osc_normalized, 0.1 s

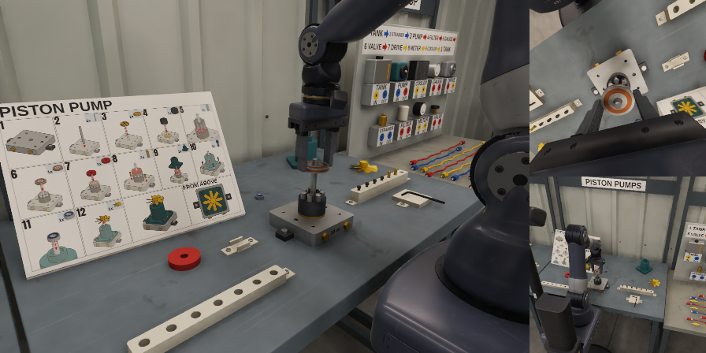R 404 7 144, 0 -1 -100, 18 98 -1, 56. Base. Camera -19 519 352, 70 -62 -34, -66 -75 1

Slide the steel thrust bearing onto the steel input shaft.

[0.003, 0.005, -0.079, 0.000, 0.000, 0.000, 0.13, 0.000, 0.000, 0.000]
